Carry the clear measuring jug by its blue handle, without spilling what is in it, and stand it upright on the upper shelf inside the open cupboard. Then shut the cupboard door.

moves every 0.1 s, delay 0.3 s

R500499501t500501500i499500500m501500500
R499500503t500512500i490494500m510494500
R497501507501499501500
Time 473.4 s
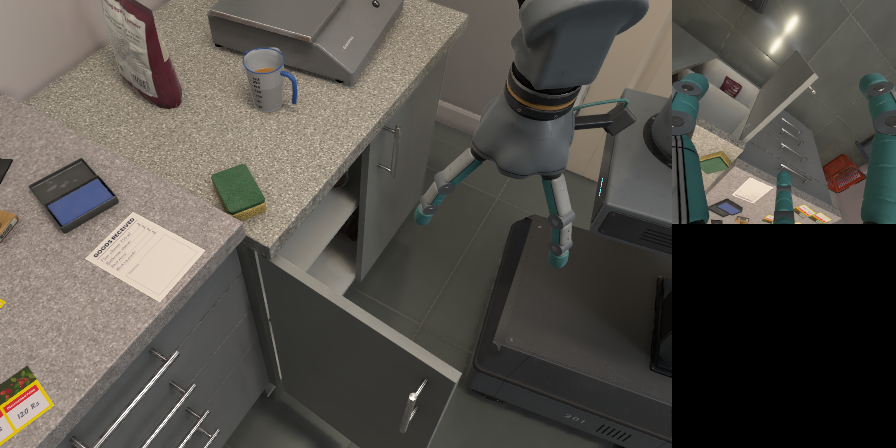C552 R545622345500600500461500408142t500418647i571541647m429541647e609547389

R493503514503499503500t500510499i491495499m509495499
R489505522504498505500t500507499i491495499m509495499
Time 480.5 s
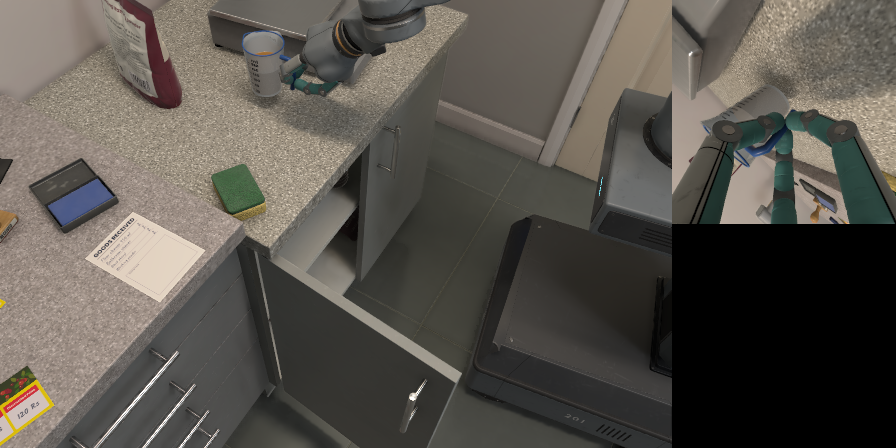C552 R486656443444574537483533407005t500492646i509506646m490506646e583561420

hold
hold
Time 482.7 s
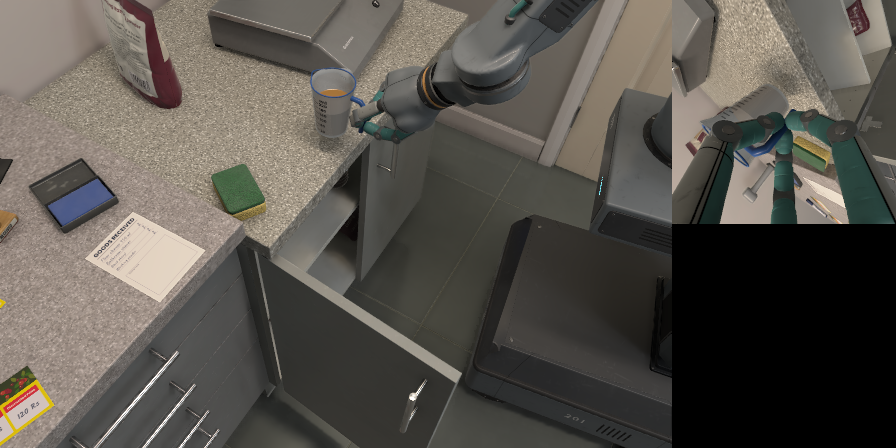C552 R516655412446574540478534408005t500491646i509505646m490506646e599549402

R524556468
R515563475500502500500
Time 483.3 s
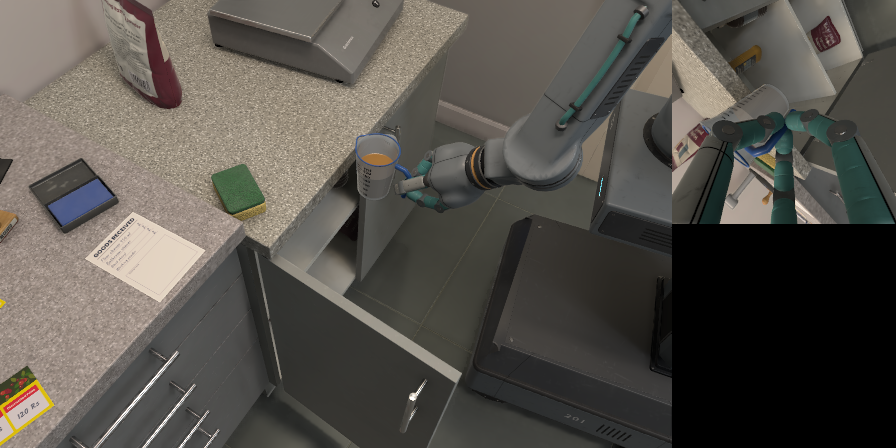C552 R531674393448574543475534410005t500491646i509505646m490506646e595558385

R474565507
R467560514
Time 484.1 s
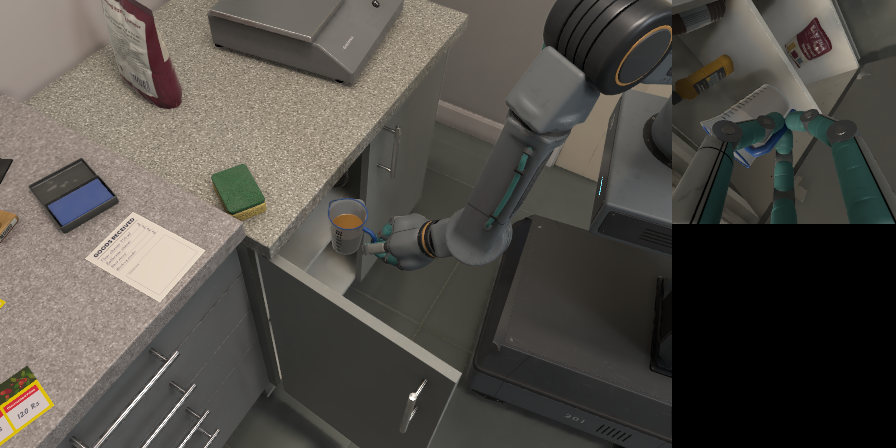C552 R518714395449574543474534410005t500491646i509505646m490506646e572592379

R476516517
R485509510500498501500
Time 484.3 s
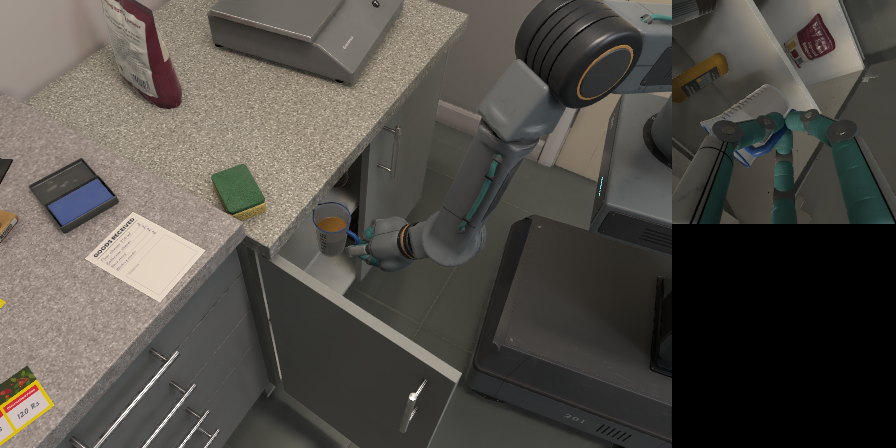C552 R511721399448574542475534409005t500491646i509505646m490506646e567600383

hold
hold
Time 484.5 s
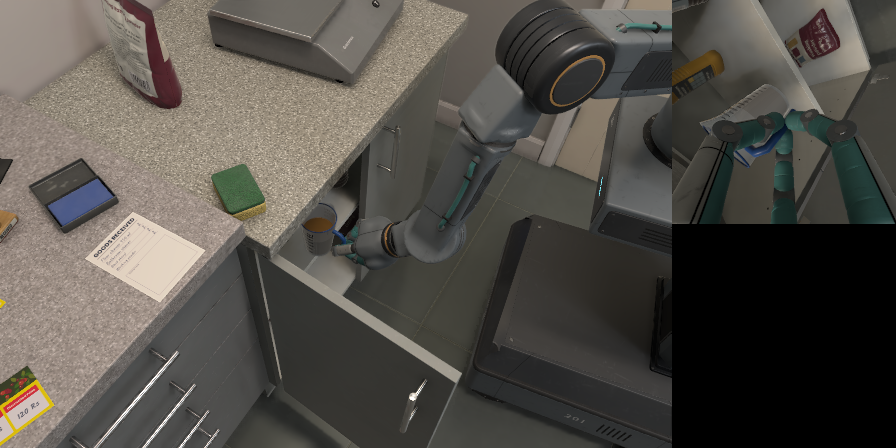C552 R505726403448574541477534409005t500491646i509505646m490506646e564605387

hold
hold
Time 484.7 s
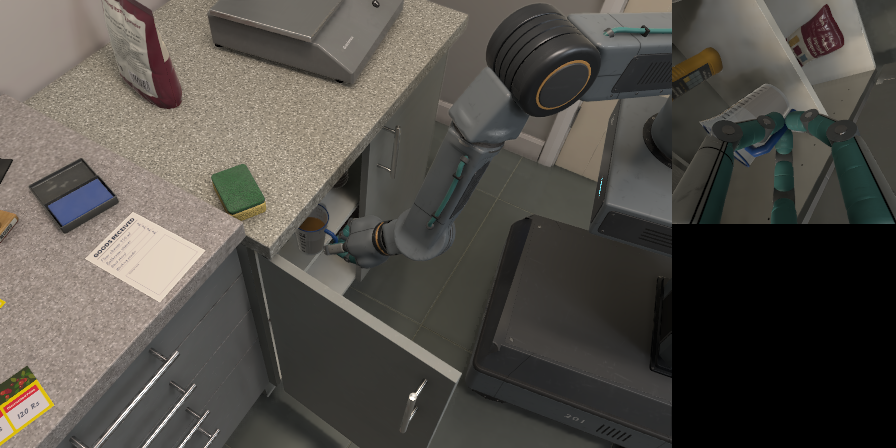C552 R502728405447574541478534409005t500491646i509505646m490506646e562608389

R497500503
R492504506500499500500
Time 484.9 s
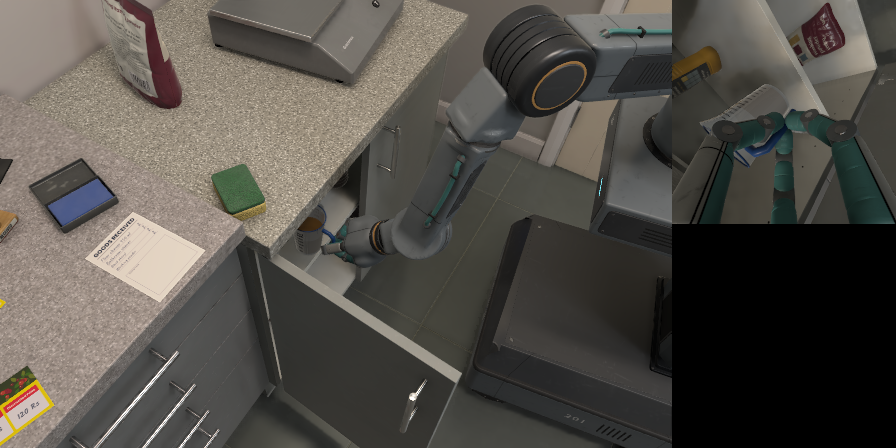C552 R502729406447574540478534409005t500491646i509505646m490506646e562608389

R484509511t499511493i488493492m517490488
R477513516500498500500t499511493
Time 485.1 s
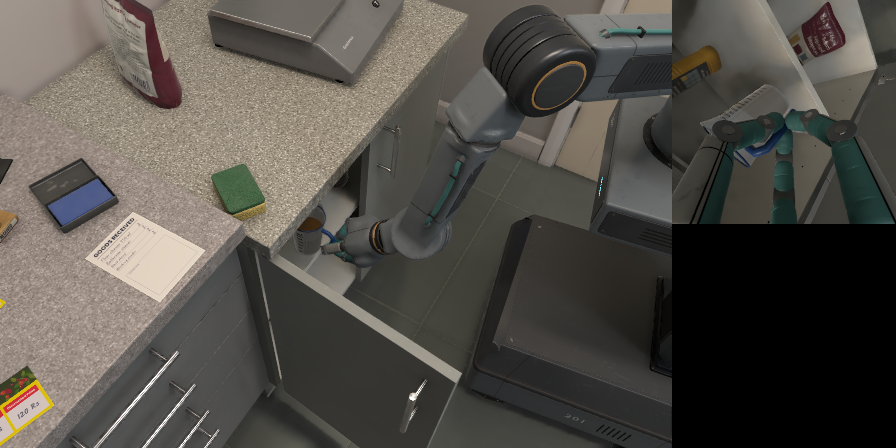C552 R502729406447574540478534409005t500491646i509505646m490506646e562608389

R469517522500497500500t499511494i488493493
R464519525500496501500t499512494m516490489
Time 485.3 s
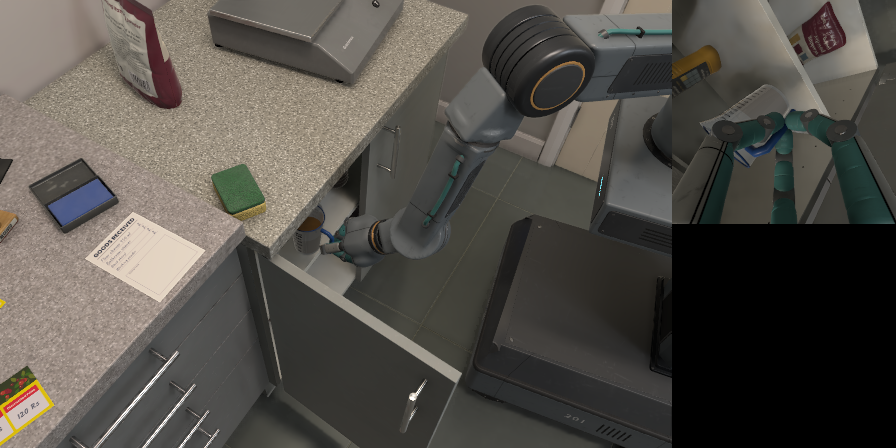C552 R501729406446574540479534408005t500491646i509505646m490506646e562609390

R464522526500496501500t499512494
R468525523500496501500t499512494
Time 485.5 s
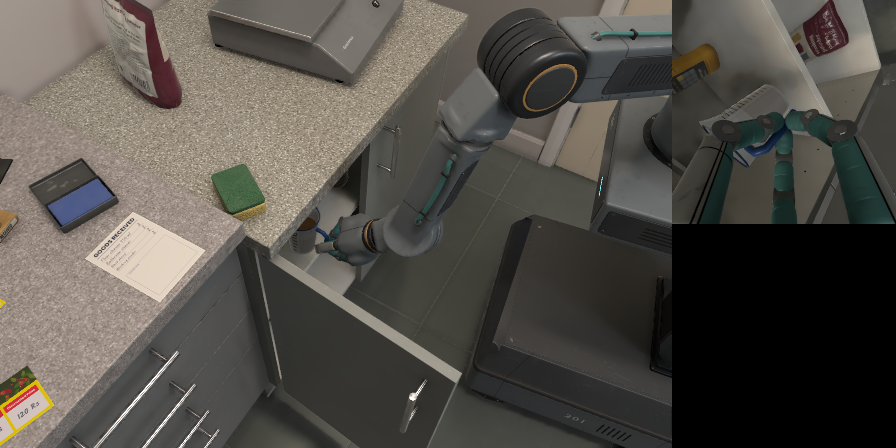C552 R498731408447575540479534408005t500491646i509505646m490506646e560611392

R477525517t499512493
R485523511500498501500t499512493
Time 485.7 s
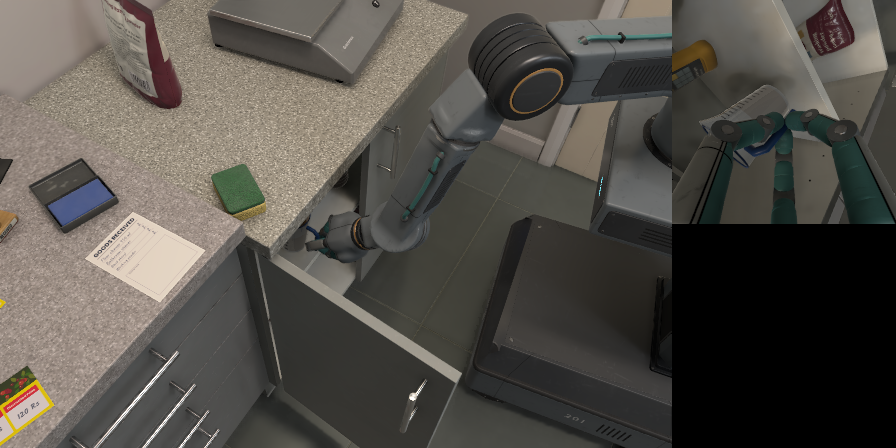C552 R492734412446575539481534408005t500491646i509505646m490506646e559616396

R493518505t499512493
R497514503t499512493
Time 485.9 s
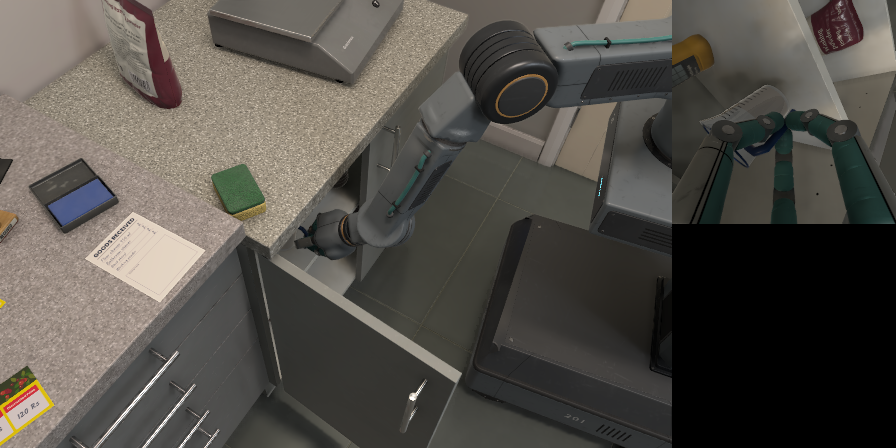C552 R487738416445575538483534408005t500491646i509506646m490506646e557621400

Rt499512493
R500504501499500500500t499509495i491494495m513492492
